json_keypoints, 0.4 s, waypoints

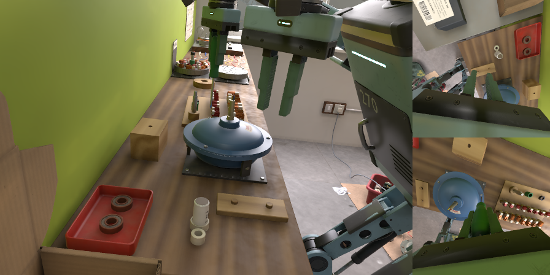R 490 -124 240, -1 1 -100, 50 -87 -1, 27. L 399 268 258, 1 -1 -100, 87 -50 1, 22. Base. Camera 484 689 387, 1 -91 -42, -99 -5 9
{"right": {"points": [490.7, -125.2, 359.9, 478.4, -104.0, 240.1, 501.7, -144.7, 239.7]}, "left": {"points": [397.8, 268.7, 377.9, 417.1, 257.3, 258.2, 381.0, 278.1, 257.6]}, "base": [0.0, 0.0, 0.000]}

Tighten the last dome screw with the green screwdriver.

{"right": {"points": [491.4, -125.8, 359.9, 481.0, -123.9, 240.0, 500.7, -127.3, 239.9]}, "left": {"points": [397.7, 268.6, 377.9, 417.1, 257.2, 258.2, 381.0, 278.1, 257.6]}}
